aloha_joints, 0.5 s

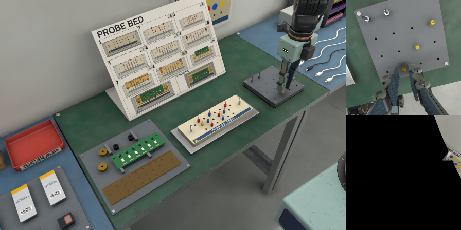R joints 25 45 -8 106 12 29 -44, 436 -249 61, 0 0 -100, 6 -100 0, 20. Torso joints 426. Base. Camera -8 411 690, 61 -32 -72, -51 -86 -5
[0.434, 0.790, -0.145, 1.856, 0.203, 0.512, -0.770, 0.14, 0.426, 0.000, 0.000, 0.000]

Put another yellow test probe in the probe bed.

[0.440, 0.826, -0.135, 1.847, 0.208, 0.482, -0.773, 0.14, 0.426, 0.000, 0.000, 0.000]
